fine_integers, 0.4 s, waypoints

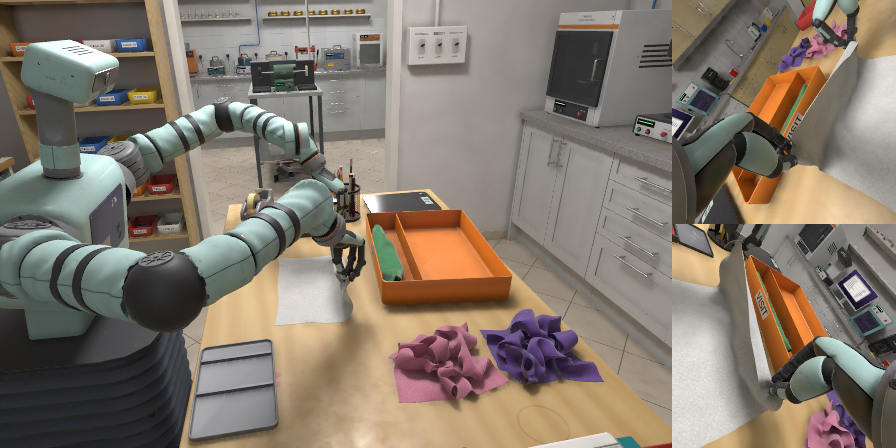R 586 -128 999, 0 0 -100, 87 50 0, 0, tips 11 29 105, 16 40 104, 2 38 105. L 588 108 1026, 0 0 -100, -86 50 0, 0, tips 13 -34 103, 17 -46 105, 3 -42 103. Base. Camera 476 -868 1448, 11 90 -41, 99 -13 -3
58626,-12775,99919,-15693,-27171,-22,0,1128,2911,10485,1560,3971,10436,215,3828,10533,58796,10835,102569,-15657,27235,22,0,1311,-3447,10321,1739,-4611,10492,324,-4236,10338,0,0,0

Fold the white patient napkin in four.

57789,-12766,99951,-15702,-27174,3,0,1339,4203,10093,1626,3112,10046,350,3392,10283,57890,10910,102500,-15661,27236,26,0,1352,-4088,10125,1706,-3885,10215,324,-4229,10339,4,2,0
